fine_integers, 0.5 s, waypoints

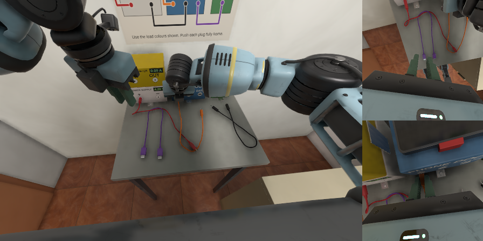R 642 -31 41, 47 0 -88, 1 -100 0, 11. L 465 110 202, 16 -6 -99, -41 -91 -1, 21. Base. Head -5 52. Camera 210 -7 425, 62 -5 -79, -9 -100 0
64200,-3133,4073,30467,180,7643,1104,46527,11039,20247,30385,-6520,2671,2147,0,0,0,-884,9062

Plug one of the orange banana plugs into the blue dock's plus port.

66117,-3098,3841,30344,293,8294,0,46779,11101,20080,30377,-6515,2631,2147,-18,-3,0,-883,9060
